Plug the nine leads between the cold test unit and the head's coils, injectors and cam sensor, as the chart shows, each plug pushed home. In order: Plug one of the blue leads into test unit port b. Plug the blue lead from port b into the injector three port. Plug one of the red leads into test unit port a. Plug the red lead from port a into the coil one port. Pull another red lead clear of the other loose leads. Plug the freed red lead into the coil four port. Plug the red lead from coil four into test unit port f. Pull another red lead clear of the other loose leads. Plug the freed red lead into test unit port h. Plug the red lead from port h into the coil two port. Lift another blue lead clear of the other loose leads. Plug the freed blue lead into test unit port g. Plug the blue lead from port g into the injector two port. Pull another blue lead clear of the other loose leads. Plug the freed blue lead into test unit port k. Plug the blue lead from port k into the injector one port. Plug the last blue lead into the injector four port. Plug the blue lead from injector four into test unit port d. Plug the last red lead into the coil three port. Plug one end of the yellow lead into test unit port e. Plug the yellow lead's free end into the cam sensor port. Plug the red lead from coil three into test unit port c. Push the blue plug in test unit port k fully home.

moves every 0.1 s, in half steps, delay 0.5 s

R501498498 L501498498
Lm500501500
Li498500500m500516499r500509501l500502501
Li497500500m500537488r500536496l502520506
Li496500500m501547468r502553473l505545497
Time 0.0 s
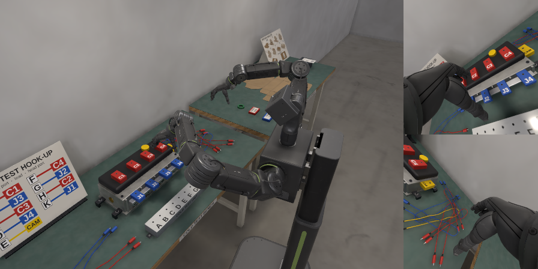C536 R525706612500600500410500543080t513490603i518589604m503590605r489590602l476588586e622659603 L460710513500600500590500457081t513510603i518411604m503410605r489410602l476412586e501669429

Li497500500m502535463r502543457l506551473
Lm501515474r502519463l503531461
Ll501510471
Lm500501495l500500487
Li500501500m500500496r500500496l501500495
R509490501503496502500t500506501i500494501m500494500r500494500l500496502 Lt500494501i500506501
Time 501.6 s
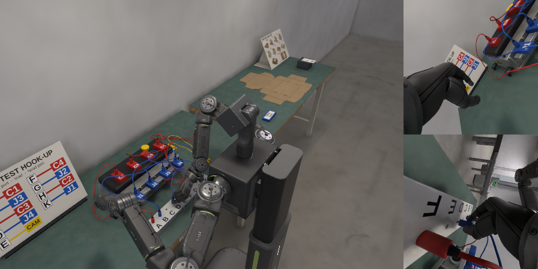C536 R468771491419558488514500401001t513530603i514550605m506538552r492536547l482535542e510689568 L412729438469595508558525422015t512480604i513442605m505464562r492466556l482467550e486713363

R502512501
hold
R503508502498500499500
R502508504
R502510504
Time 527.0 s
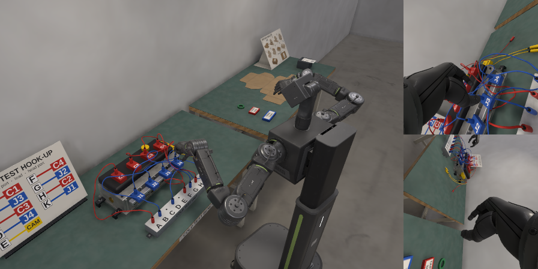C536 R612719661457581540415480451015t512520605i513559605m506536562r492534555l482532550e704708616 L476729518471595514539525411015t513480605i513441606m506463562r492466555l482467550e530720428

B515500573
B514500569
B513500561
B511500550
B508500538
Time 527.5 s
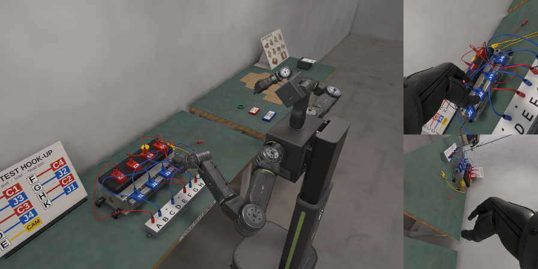C536 R579720661450581531426480436015t512520605i513559605m506536562r492534555l482532550e680708634 L475729495469595508556525421015t513480605i513441606m506463562r492466555l482467550e544720418

B505499523
hold
hold
hold
hold
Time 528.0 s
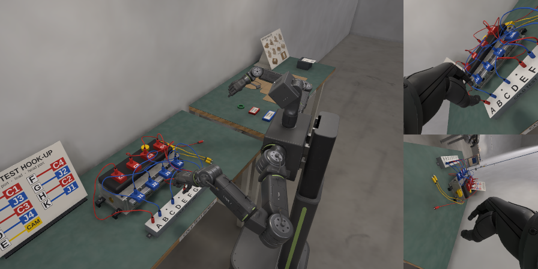C536 R541720653445581518444480420015t512520605i513559605m506536562r492534555l482532550e646708651 L479729466468595501573525436015t513480605i513441606m506463562r492466555l482467550e565720408

hold
R489502479492496495500
R479504458484494488500
R465514436477490481500
R454524422472488473500
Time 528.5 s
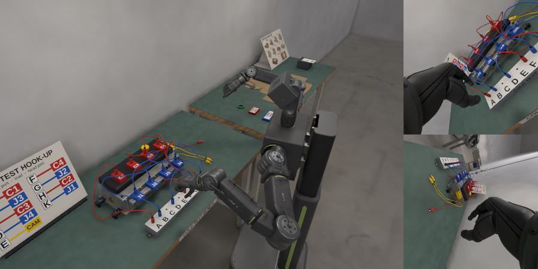C536 R535719651444581516447480418015t512520605i513559605m506536562r492534555l482532550e640708653 L481729462468595500575525439015t513480605i513441606m506463562r492466555l482467550e568720407

R448536413470486469500
R446542410471486468500
R444550409472486466500
R445556407474488465500
R445562407477488462500
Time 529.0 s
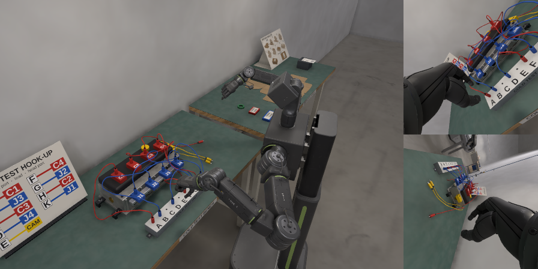C536 R532720645448585509448477418015t512520605i513559605m506536562r492534555l482532550e635708654 L480729462468595500575525439015t513480605i513441606m506463562r492466555l482467550e568720407

R447566408479488461500e390512500
R447570411483488459500e386514490
R447574411486488458500e386516483
R449580412489490458500e384518475
R452584414491490457500
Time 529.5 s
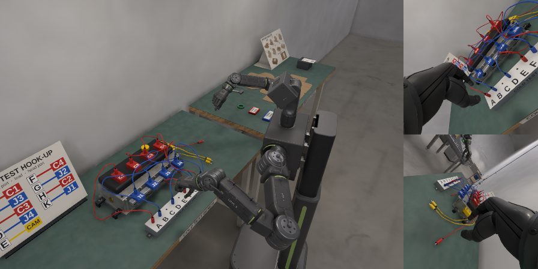C536 R521730627469594486450472418015t512520605i513559605m506536562r492534555l482532550e616709658 L480729462468595500575525439015t513480605i513441606m506463562r492466555l482467550e568720407

R456588416494490456500
R460592421497490456500
R467596428501492456500
R475598435503492457500e404534438
R487592449506494464500
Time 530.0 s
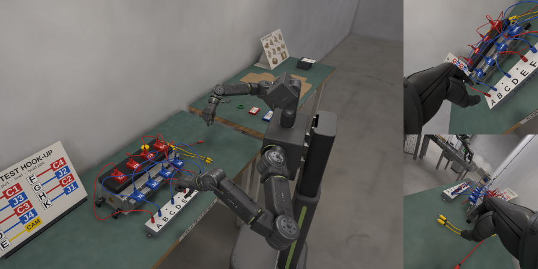C536 R510746606503596472449477417015t512520605i513559605m506536562r492534555l482532550e588713655 L480729462468595500575525439015t513480605i513441606m506463562r492466555l482467550e568720407

R496578465506494471500
R503550480504496482500
R504526490504498490500
hold
hold
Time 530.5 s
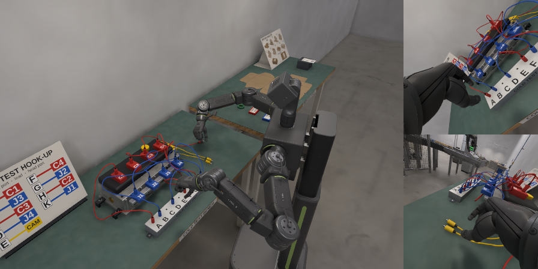C536 R503766591535589471450492414015t512520605i513559605m506536562r492534555l482532550e566720644 L480730462468595500575525439015t513480605i513441606m506463562r492466555l482467550e569720407

hold
R502498501
R509504501498504499500
R520516498495508492500
R531530496491514488500
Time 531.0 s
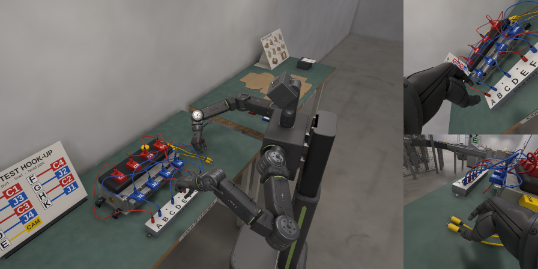C536 R503774588545586475451500413015t512520605i513559605m506536562r492534555l482532550e562723640 L480729461468595500575525439015t513480605i513441606m506463562r492466555l482467550e569720407

R535540496489516484500
R532542494491514485500
R522538495
R514530492
R507520493498502499500
R504514493
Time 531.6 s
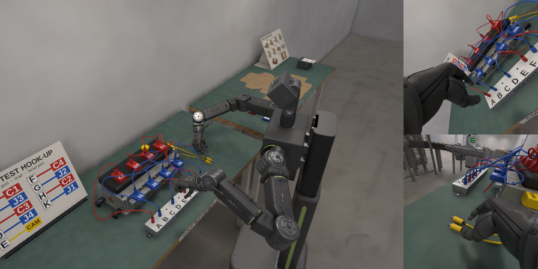C536 R506777587547583470447500415015t512520605i513559605m506536562r492534555l482532550e565726642 L480730461468595500575525439015t513480605i513441606m506463562r492466555l482467550e569720407

R501512494e493498496
R501510494e493500496
R503510492
R501508494
hold
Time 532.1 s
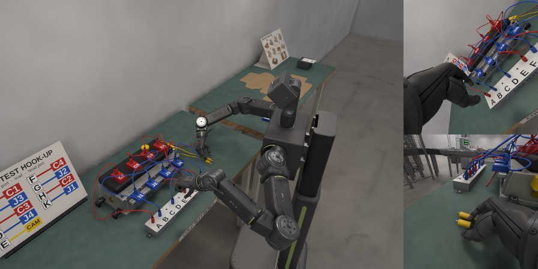C536 R509783585551579465443500418015t512520605i513559605m506536562r492534555l482532550e567729642 L480730461468595500575525439015t513480605i513441606m506463562r492466555l482467550e569720407

hold
Rt498501499
Rt499506500i500495500
hold
hold
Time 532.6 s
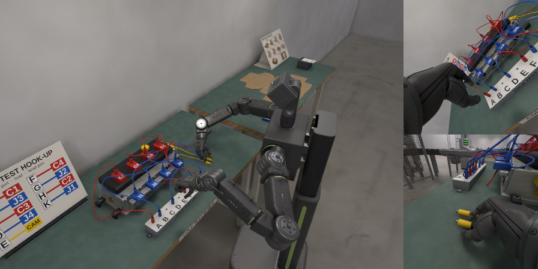C536 R509785584550579464442500418015t514519605i513558605m506536562r492534555l482532550e566729641 L480729461468595500575525439015t513480605i513441606m506463562r492466555l482467550e568720407

Rt498506500i500494500
Rt498506500i500494500
Rt498507499i500493499
Rt498507499i500492499
Rt498506498i500493498
Rt500514495i502486495m500500499r500500498l500501499
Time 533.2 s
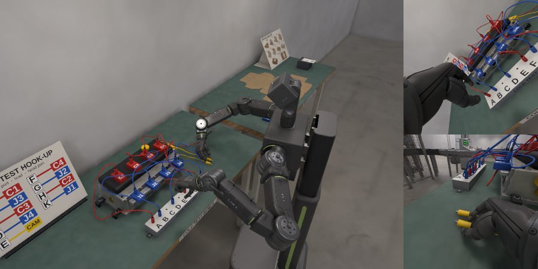C536 R509785583550579464442500418009t515524605i513555606m506536562r492534555l482532550e566730641 L480730461468595500575525439015t513480605i513441606m506463562r492466555l482467550e568720407

Rt501521491i504478490m500500497l501500498
Rt501523490i504477489r500500497l501500498
Rm500500497l501500498
Rm500500497r500500498l500500498
Rr500500498l500500498
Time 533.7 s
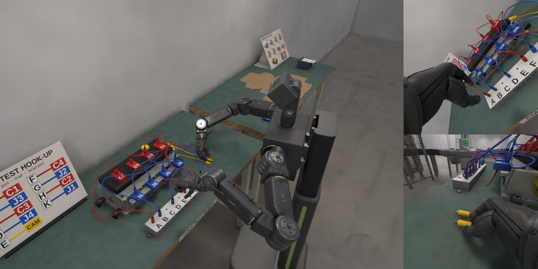C536 R509785583550579464442499418003t514528605i513551606m506536562r492534555l482532550e566730641 L480730461468595500575525439015t513480605i513441606m506463562r492466555l482467550e568720407

Rm500500497r500500498l500500498
hold
R504496500m500500498r500500498l500501498
R504484500
R504466500t501522491m500501498r499501498
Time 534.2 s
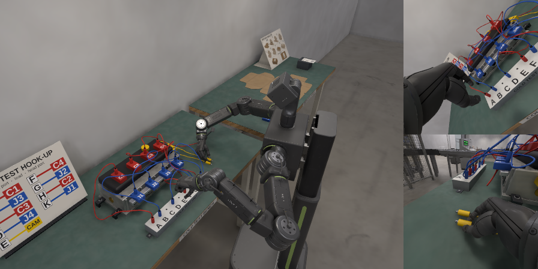C536 R509785583550579464442500418001t514530604i514550606m506536558r492534552l483533547e566730641 L480730461468595500575525439015t513480605i513441606m506463562r492466555l482467550e568720407

R502448501t501515494i502483493l500501499
R502442501t501510497i501488496
R502444501r500501499
R503458499
Ri502489496r500501499
hold
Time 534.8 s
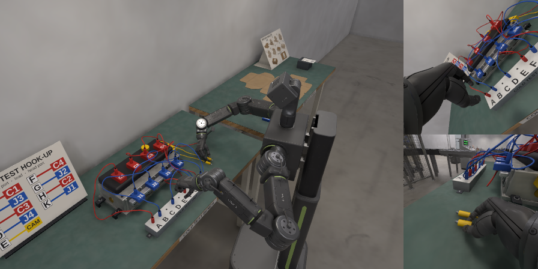C536 R509784583550579464442500418001t514530604i514550606m506537554r492534549l482534544e566729642 L480730462468595500575525439015t513480605i513441606m506463562r492466555l482467550e568720407

R503496502
hold
hold
R505484515500500504500e511488509
R509466531499502509500e525480520
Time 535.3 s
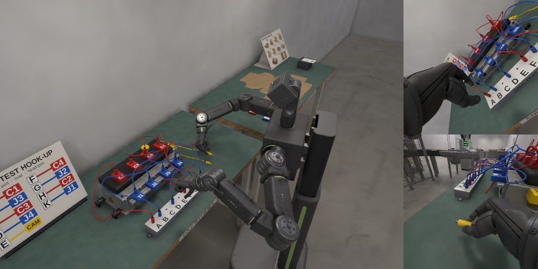C536 R509774583550579465442500418003t514528605i513550606m506537553r492535547l482535543e567725644 L480729461468595500575525439015t513480605i513441606m506463562r492466555l482467550e568720407

R512446552498504515500e539470532
R515432566496504521500
R518424577495504527500
R520420581497504531500t502513496i502488496r500501500
R521418584499506535500t502516495i502486495
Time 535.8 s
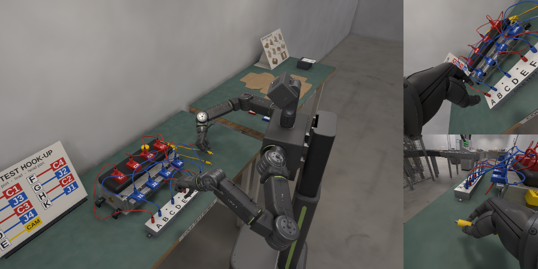C536 R510772585549580464442499418003t514528605i514550605m506537553r492536547l482535543e568723645 L480730461468595500575525439015t513480605i513441606m506463562r492466555l482467550e569720407

R523420585500508538500t502518494i502484494
R523422588502508542500t502519492i502481492
R523424588506508544500t502521491i503479491e586472525
R523428588508508545500t502523490i504477490
R522432586510510544500
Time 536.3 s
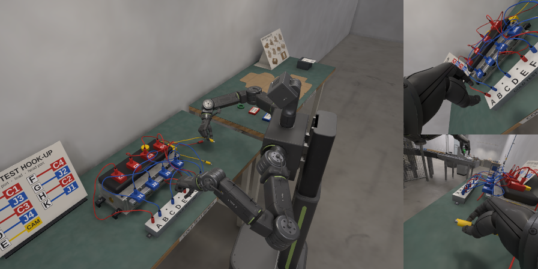C536 R512757600531587461441486421002t514529605i514550606m506537553r492536547l482535543e582717653 L480729462468595500575525439015t513480605i513441606m506463562r492466555l482467550e569720407

R522436586513510543500t502516494i502483493
R520440585517512544500t501510497i500488496
R521444584521510542500
R520446581522512540500
R519448583525512539500
